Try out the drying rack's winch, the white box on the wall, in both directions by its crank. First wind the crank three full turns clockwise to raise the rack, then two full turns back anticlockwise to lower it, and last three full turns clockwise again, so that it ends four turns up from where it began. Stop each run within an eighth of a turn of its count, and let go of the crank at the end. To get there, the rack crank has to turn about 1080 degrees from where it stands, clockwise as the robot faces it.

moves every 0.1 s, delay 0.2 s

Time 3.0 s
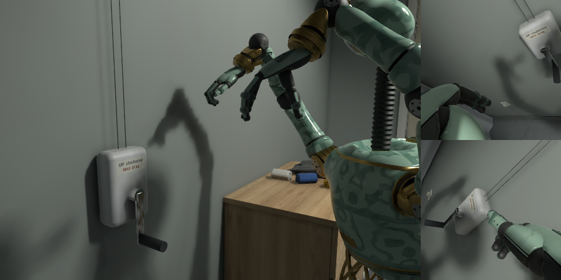C509 R512509473500600500402500481000t554581567i520568588m504571594e565504502 L528509390500600500598500519081t513510603i518411604m503411605e586501370

Rt506487507i500491504
Rt509485505i499491503
Rt511483504i499491503
Rt510483503i499491502
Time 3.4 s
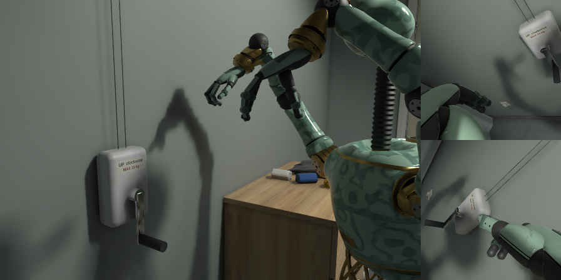C509 R512509473500600500402500481000t560568574i520559594m504571594e565504502 L528509390500600500598500519081t513510603i518411604m503411605e586501370

Rt510484501i499490502
Rt509485499i499490501
Rt509486498i499490500
Rt506489498i499490500
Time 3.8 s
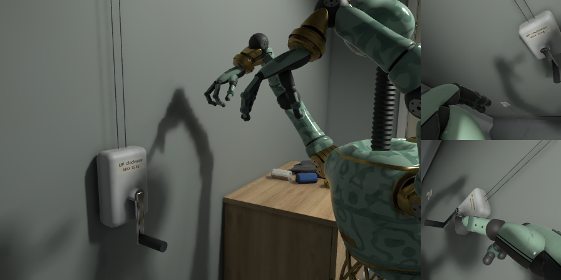C509 R512509473500600500402500481000t572549578i518548597m504571594e565504502 L528509390500600500598500519081t513510603i518411604m503411605e586501370

Rt503493499i499492500
Rt501497500i499496501
Ri500501503
Ri500503504
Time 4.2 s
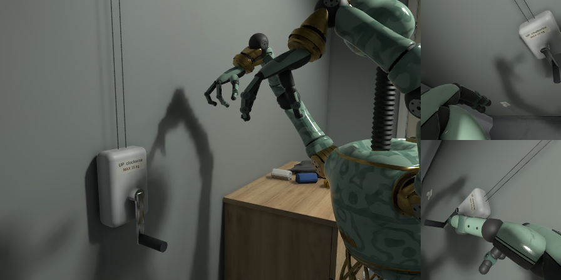C509 R512509473500600500402500481005t579537576i517537598m504571594e565504502 L528509390500600500598500519081t513510603i518411604m503411605e586501370

Ri501504504
R503500499t499500501i501505504
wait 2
Rt499502500i500502500
Rt491525496i501514494
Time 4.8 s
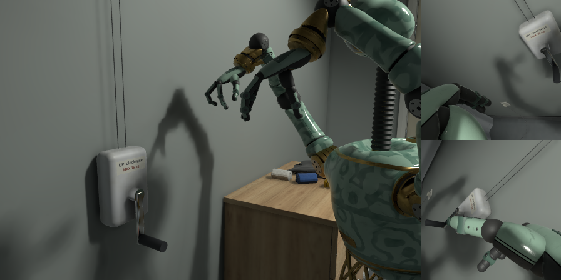C509 R513509473500600500402500481009t578536577i518543604m504571594e565504502 L529509390500600500598500519081t513510603i518411604m503411605e586501370

Rt478541492i501523485
Rt479538491
Rt485521494
Rt494508497i500505497
Rt495505498i500503498
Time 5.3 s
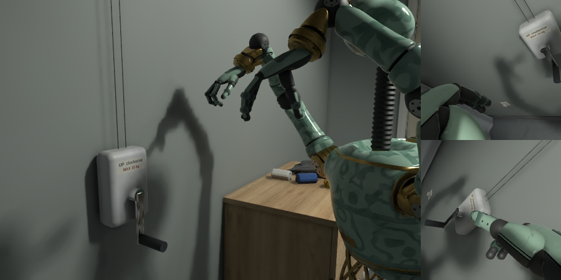C509 R513509473500600500402500481000t564569571i519561592m504571594e565504502 L528509390500600500598500519081t513510603i518411604m503411605e586501370

hold
hold
Rt499501499
Rt503489506
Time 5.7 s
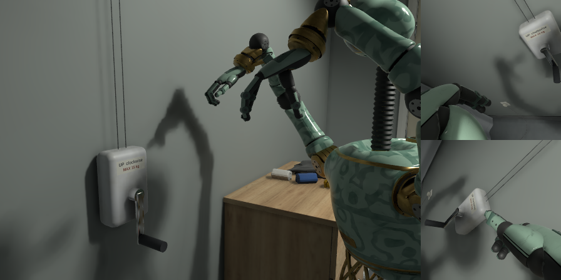C509 R513509473500600500402500481000t556579568i519567588m504571594e565504502 L529509390500600500598500519081t513510603i518411604m503411605e586501370

hold
Rt504488506
Rt508485505
Rt510484504
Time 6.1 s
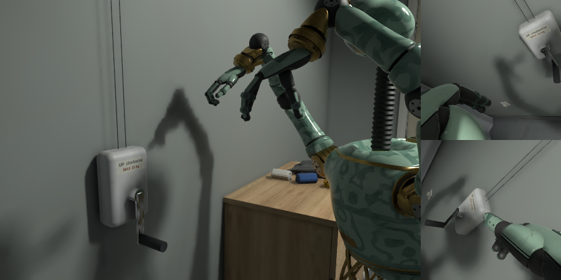C509 R513509473500600500402500481000t556573572i519568588m504571594e565504502 L528509390500600500598500519081t513510603i518411604m503411605e586501370

Rt510484504
hold
Rt503495501
Rt502498499
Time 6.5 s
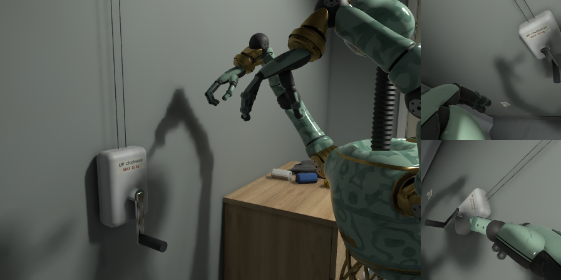C509 R513509473500600500402500481000t565556577i519568588m504571594e565504502 L529509390500600500598500519081t513510603i518411604m503411605e586501370

Rt501500499
Rt501500499
Rt501500499
Rt504503493
Rt501501499
Rt501501499
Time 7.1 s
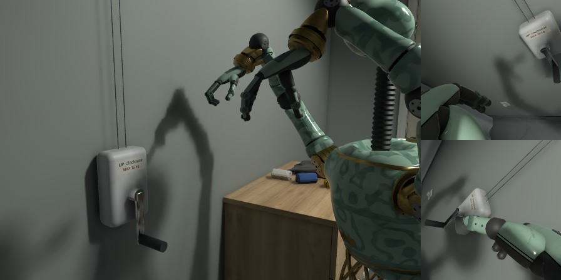C509 R513509473500600500402500481005t570552577i519568588m504571594e565504502 L529509390500600500598500519081t513510603i518411604m503411605e586501370

Rt501500499
Rt501500499
hold
Rt500500499
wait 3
Rt504503494
hold
hold
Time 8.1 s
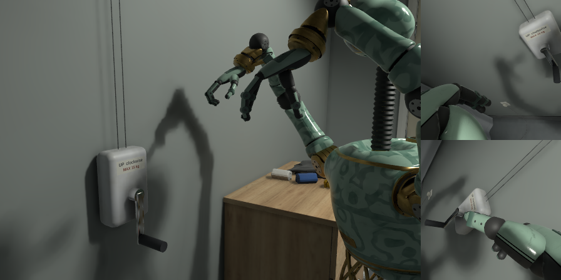C509 R513509473500600500402500481004t572553572i519568588m504571594e565504502 L529509390500600500598500519081t513510603i518411604m503411605e586501370

Rt501501498
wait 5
Rt504484508
Rt506474508
Rt506471507
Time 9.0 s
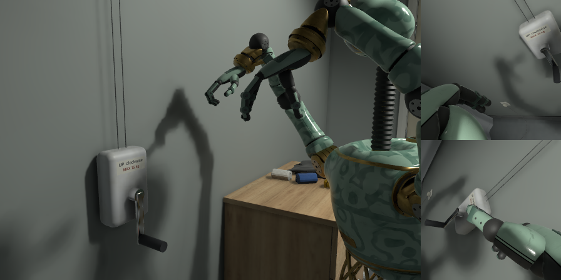C509 R513509473500600500402500481000t576556567i519568588m504571594e565504502 L529509390500600500598500519081t513510603i518411604m503411605e586501370

Rt507460502
Rt504467500
Rt500475501
Rt492486507
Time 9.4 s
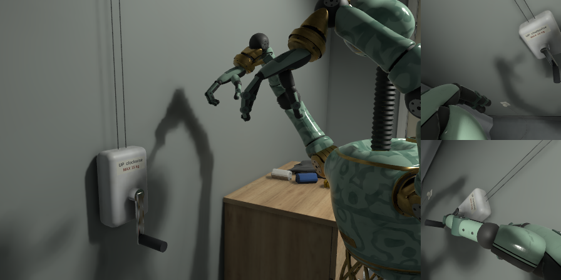C509 R513509473500600500402500481030t583526575i519568588m504571594e565504502 L529509390500600500598500519081t513510603i518411604m503411605e586501370

Rt490492509
Rt489495509
Rt486496510
Rt484496510
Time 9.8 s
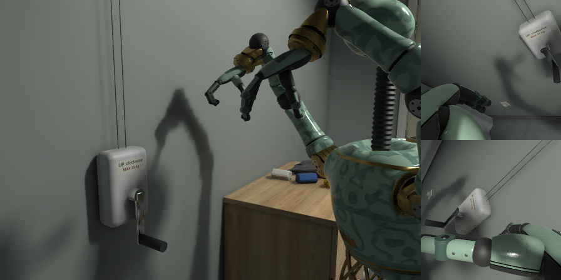C509 R513509473500600500402500481057t579500581i519568588m504571594e565504502 L529509390500600500598500519081t513510603i518411604m503411605e586501370

Rt482496510
Rt496494501
Rt488493504
Rt480494506
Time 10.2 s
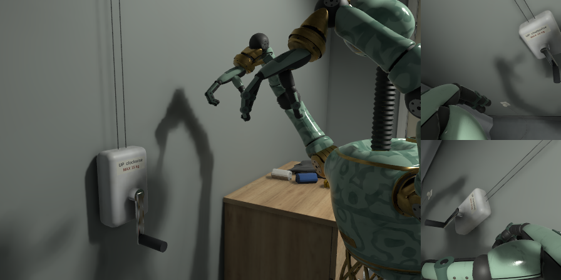C509 R513509473500600500402500481061t561495593i519568588m504571594e565504502 L529509390500600500598500519081t513510603i518411604m503411605e586501370

Rt480496507
Rt480498506
Rt480500504
Rt480501503
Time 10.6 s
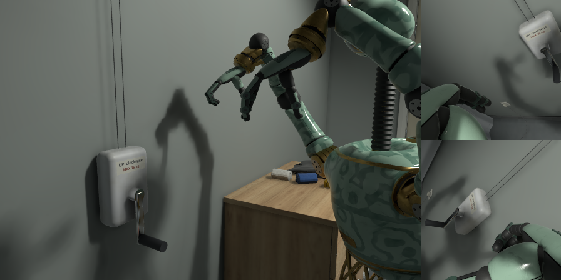C509 R513509473500600500402500481068t543488599i519568588m504571594e565504502 L529509390500600500598500519081t513510603i518411604m503411605e586501370

Rt480502502
hold
hold
R502501498
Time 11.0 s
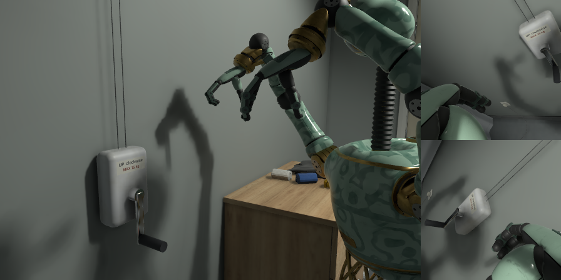C509 R513509473500600500402500481068t520489603i519568588m504571594e565504502 L529509390500600500598500519081t513510603i518411604m503411605e586501370

R500502495500497501500
R496504488500491502500
R492507479499485503500
R489511471498479503500e490504496
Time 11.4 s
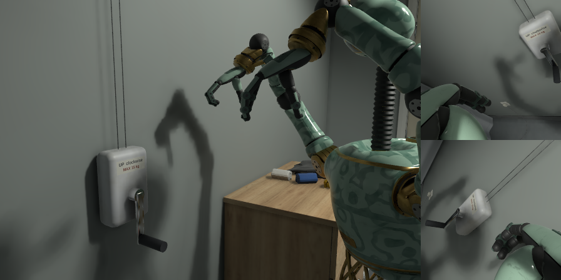C509 R512509472500600500402500479067t513490603i519568588m504571594e565505502 L529509390500600500598500519081t513510603i518411604m503411605e586501370

R488513464497474505500e488505496
R488515456495471507500e485508496
R489516450492469509500e483510495
R491516447488468511500e482513495
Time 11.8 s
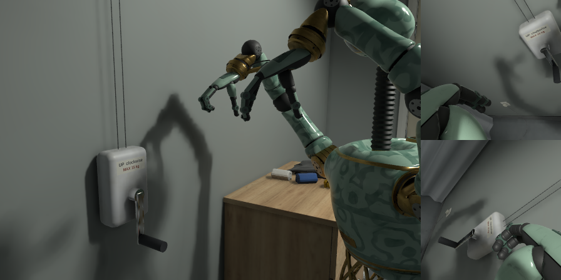C509 R507514460495600497413494451067t513490603i519568588m504571594e561506501 L528509390500600500598500519081t513510603i518411604m503411605e586501370

R493516445484470512500e481515496
R494514445480473513500e480516495
R493511448477478514500e479518495
R490510454476486514500e479521494
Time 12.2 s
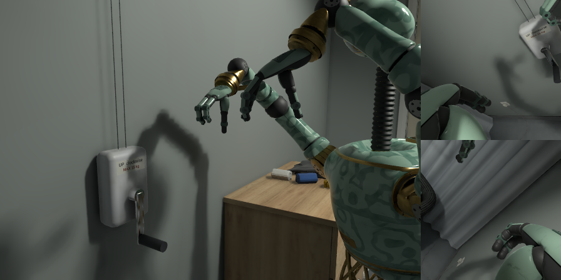C509 R502521436486596476447472420067t513490603i519568588m504571594e554511499 L528509390500600500598500519081t513510603i518411604m503411605e586501370

R486511462475494513500e480523495
R481514471477502511500e482524495
R475519482480510509500e483525495
R471527492485517506500
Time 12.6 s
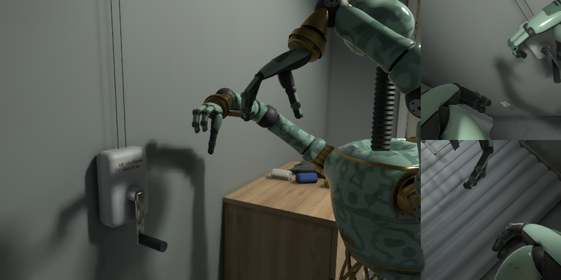C509 R497525414478577441475436427067t513490603i519568588m504571594e546519498 L528509390500600500598500519081t513510603i518411604m503411605e586501369

R469536501492522503500
R472543508499524501500e489524495
R476550514505524498500e489525494
R482555519510523495500e492522496
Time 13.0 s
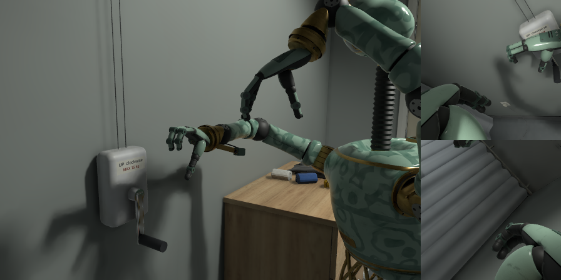C509 R483536409456560433467420450067t513490603i519568588m504571594e540529496 L528509390500600500598500519081t513510603i518411604m503411605e586501369

R489554520512521493500e494519496
R496551521514518492500e495516495
R501545519514514493500e497513497
R504537517513510493500e497511496
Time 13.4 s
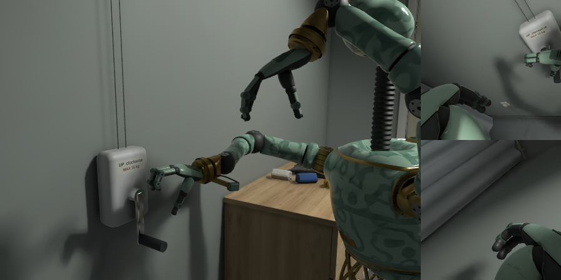C509 R474560417442570459446429456067t513490603i519568588m504571594e536539495 L528509390500600500598500519081t513510603i518411604m503411605e586501369

R505527513510507494500e498508497
R504516508506504497500
R503506503
R502501501501500499500
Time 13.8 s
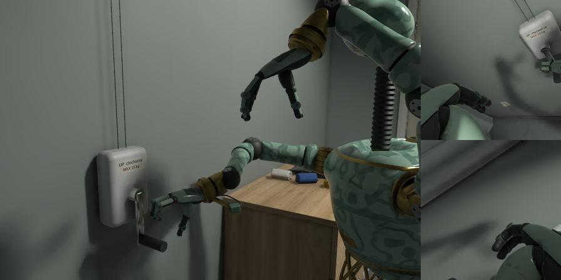C509 R474577425444581483432444454067t513490603i519568588m504571594e535544495 L529509390500600500598500519081t513510603i518411604m503411605e586501369

hold
hold
hold
hold
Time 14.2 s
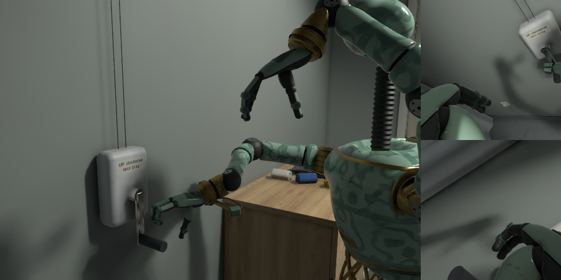C509 R475579426446583486430446453067t513490603i519568588m504571594e535544495 L529509390500600500598500519081t513510603i518411604m503411605e586501369

R501499501
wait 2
R495509499
R489520498
R485525496 L501501500
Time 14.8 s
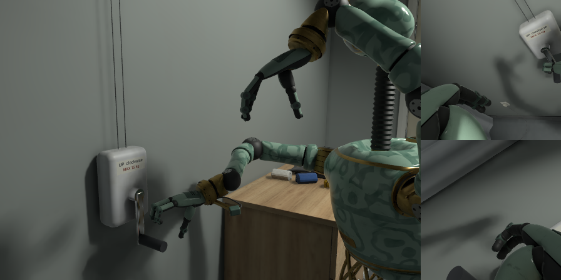C509 R474579426446583486430446453067t513490603i519568588m504571594e535543495 L529509390500600500598500519081t513510603i518411604m503411605e586501369

R484526496
R489525498
R495522501
R500518503
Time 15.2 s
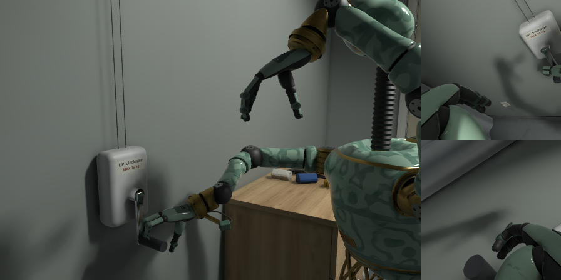C509 R468589425446583486430446453067t513490603i519568588m504571594e534550489 L528509390500600500598500519081t513510603i518411604m503411605e586501369

R504514504
R504508503
hold
hold
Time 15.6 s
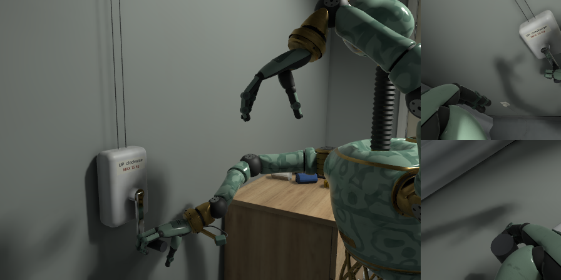C509 R466598425445583486430446453067t513490603i519568588m504571594e534556488 L529509390500600500598500519081t513510603i518411604m503411605e586501369

hold
Rt500517501
Rt499527502
R502499501t500540501
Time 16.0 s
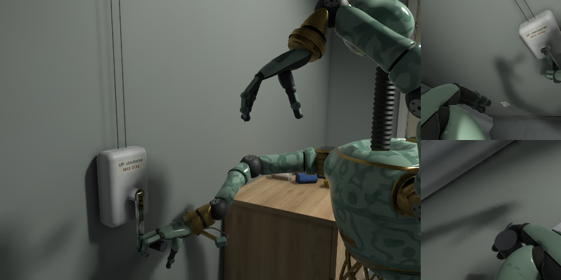C509 R466599426446583486430446453067t513490603i519568588m504571594e534556488 L528509390500600500598500519081t513510603i518411604m503411605e586501369

Rt502539495
Rt504535492
Rt504524491
hold
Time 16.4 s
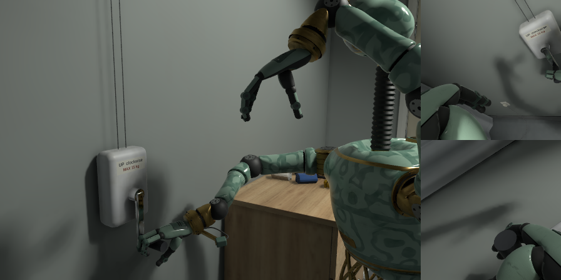C509 R466599426446583486430446453025t513532604i519568588m504571594e534556489 L528509390500600500598500519081t513510603i518411604m503411605e586501369

hold
hold
R499501496e500506493
R497501492
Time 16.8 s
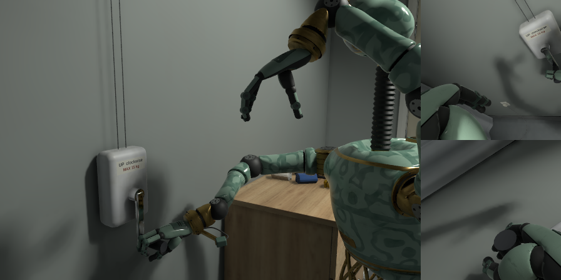C509 R466599426446583486430446453008t516549597i519568588m504571594e534556488 L528509390500600500598500519081t513510603i518411604m503411605e586501369

R495501490
R494501489
R492500486499500501500t500502500
R487500480t501504499
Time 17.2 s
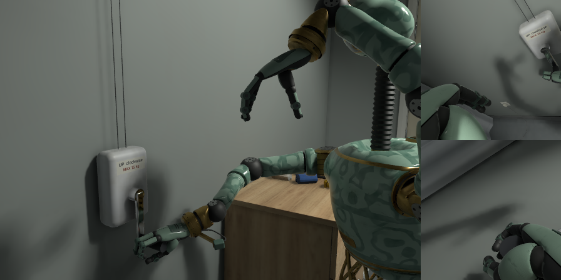C509 R465599423446583486430446453008t516549597i519568588m504571594e534558485 L529509390500600500598500519081t513510603i518411604m503411605e586501369

R483499472499501500500t502508497
R481496468t503512495
R481491470499501499500t503515492
R484484475498501500500t503516491
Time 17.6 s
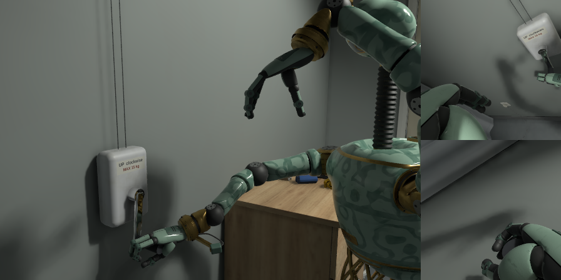C509 R462599418443580482433442454011t516546598i519568588m504571594e534561475 L530508392500600499598500519081t513510603i518411604m503411605e586501369

R487475486497502501500t501513491 L501500503
R495470494496501502500t499501499 L504498510
R501463500494500503500t498493503
R504459500493500504500t498491504 L507498508
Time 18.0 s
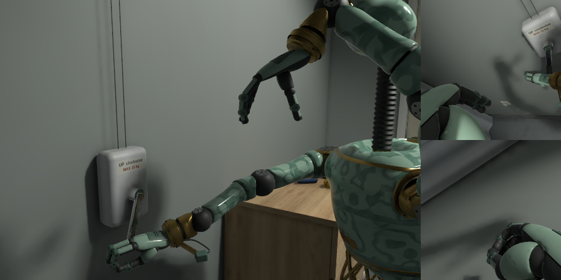C509 R454593404442579480433440456000t519560592i519569588m504571594e538560458 L527510387501600501598499520081t513510603i518411604m503411605e586501369

R505459498494500504500t499492504
R504460495494500504500
R502461495494500505500t501497502
R502461498494500505500
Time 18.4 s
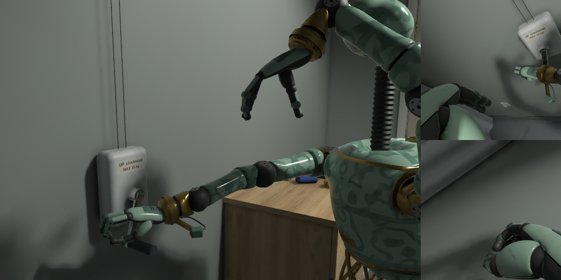C509 R452575403438573474436432463004t516553595i519568588m504571594e538553457 L529508391500600500598500519081t513510603i518411604m503411605e587501370

R506463507494500504500t500499500
R511465515494500504500t499500500e491487534
R515466522493500504500e492489538
R517468525494500504500e496488536
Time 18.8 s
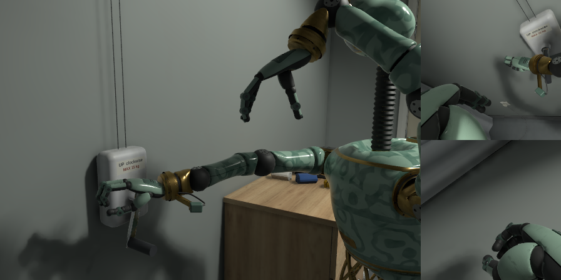C509 R452558401433567468441426469007t517550597i519568588m504571594e536545461 L528509389500600500598500519081t513510603i518411604m503411605e586501369

R519473526495499504500e499491536
R521477527495499503500
R521482530495500503500
R521488532496500503500
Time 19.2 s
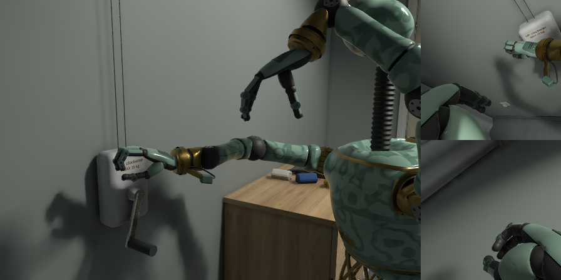C509 R458544411429559462446420476007t516550597i519568588m504571594e534539479 L529509390500600500598500519081t513510603i518411604m503411605e586501370

R522495533
R522502533499499501500
R521509532
R519515530500500499500e513513530
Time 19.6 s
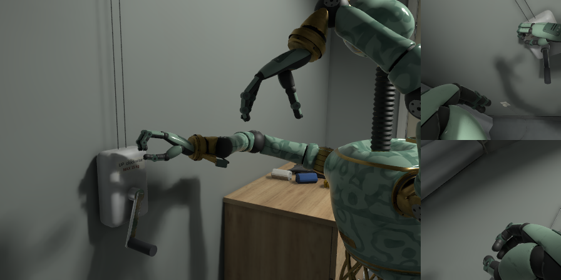C509 R468537427427554458449416481007t516550597i519568588m504571594e539538502 L528509390500600500598500519081t513510603i518411604m503411605e586501370

R517522527502500498500e513515526
R516527524504500497500
R514531520505500496500
R512535517506500495500
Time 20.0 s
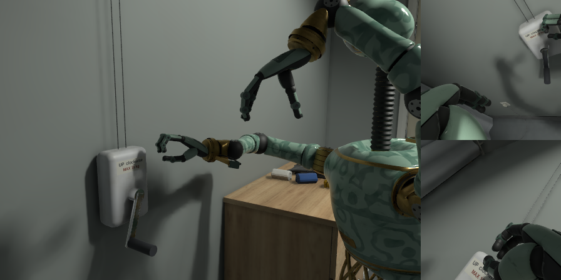C509 R475543440427554458449416481007t516550597i519568588m504571594e544542512 L528509390500600500598500519081t513510603i518411604m503411605e586501370

R509538512508499494500
R507540508510500494500
R504541503511500493500
R501541499511500492500
